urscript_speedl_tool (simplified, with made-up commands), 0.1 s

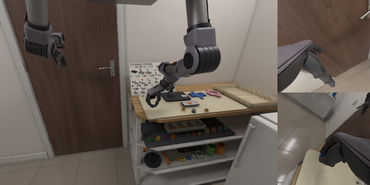R 95 390 730, 0 100 1, -100 0 7, 11, tips 15 33 124, 21 59 126, 5 60 125, -11 40 59, -27 38 54. L -580 199 982, 0 100 0, 19 0 -98, 96, tips 15 12 123, 26 -105 124, 5 -106 125, -16 -106 122, -40 -102 103. Base. Camera 471, 0 38 92, 100 -1 0

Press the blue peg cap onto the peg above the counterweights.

right: speedl(in_tool([-0.115, -0.030, -0.219, 0.02, 0.04, 0.40]), a=5)
right: rq_move(255)
right: set_thumb([0.000, 0.010, 0.000])
right: set_index([0.000, 0.000, 0.000])
right: set_middle([0.000, -0.014, 0.002])
right: set_ring([0.000, 0.010, -0.013])
right: set_little([0.000, 0.000, 0.000])
left: speedl(in_tool([0.000, 0.000, 0.000, 0.00, 0.00, 0.00]), a=5)
left: rq_move(0)
left: set_thumb([0.000, 0.000, 0.000])
left: set_index([0.000, 0.000, 0.000])
left: set_middle([0.000, 0.000, 0.000])
left: set_ring([0.000, 0.000, 0.000])
left: set_little([0.000, 0.000, 0.000])
set_base([0.000, 0.000, 0.00])
